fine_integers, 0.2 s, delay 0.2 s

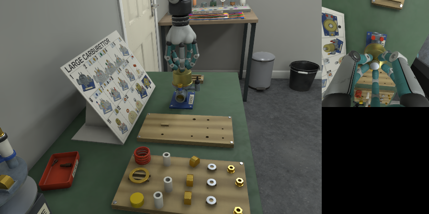R 655 -172 152, 0 0 -100, -88 48 0, 33, tips 0 -25 146, 23 -8 147, 14 20 146, -15 20 147, -23 -8 146. Base. Camera 298 615 492, 44 -74 -51, -88 -47 -7
65464,-17186,15192,16069,-26958,-14,3316,0,-2461,14638,2326,-757,14662,1422,1951,14632,-1453,2033,14652,-2311,-772,14631,0,0,0

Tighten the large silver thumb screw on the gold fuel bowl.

65489,-17080,15212,15534,-27255,-22,1986,0,-1698,14643,1613,-483,14680,995,1399,14647,-1012,1440,14668,-1715,-496,14645,7,-7,-3
